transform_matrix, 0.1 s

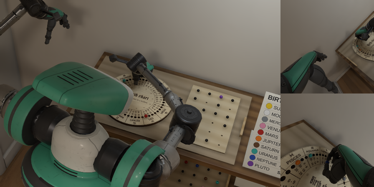R 603 122 46, -1 0 -100, 97 24 -1, 2, tips 18 34 106, 18 57 108, 7 45 66, -10 41 59, -22 40 54. L 431 397 286, 0 1 -100, -100 0 0, 96, tips 15 12 123, 21 -106 124, 4 -106 125, -13 -107 122, -28 -104 102. Base. Camera -614 -561 1414, 61 33 -72, 53 -85 5
right matrix: -0.237 0.971 -0.012 0.603 0.971 0.237 0.003 0.122 0.006 -0.011 -1.000 0.046; gripper: 0.002; thumb: 0.018 0.034 0.106; index: 0.018 0.057 0.108; middle: 0.007 0.045 0.066; ring: -0.010 0.041 0.059; little: -0.022 0.040 0.054
left matrix: -0.001 -1.000 0.000 0.431 -1.000 0.001 0.007 0.397 -0.007 0.000 -1.000 0.286; gripper: 0.096; thumb: 0.015 0.012 0.123; index: 0.021 -0.106 0.124; middle: 0.004 -0.106 0.125; ring: -0.013 -0.107 0.122; little: -0.028 -0.104 0.102
base: 0.000 0.000 0.000

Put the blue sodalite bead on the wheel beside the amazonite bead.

right matrix: -0.212 0.977 -0.003 0.610 0.977 0.212 0.012 0.155 0.012 0.000 -1.000 0.042; gripper: 0.000; thumb: 0.018 0.035 0.105; index: 0.019 0.053 0.106; middle: 0.007 0.045 0.067; ring: -0.011 0.042 0.058
left matrix: -0.002 -1.000 0.000 0.431 -1.000 0.002 0.006 0.397 -0.006 0.000 -1.000 0.286
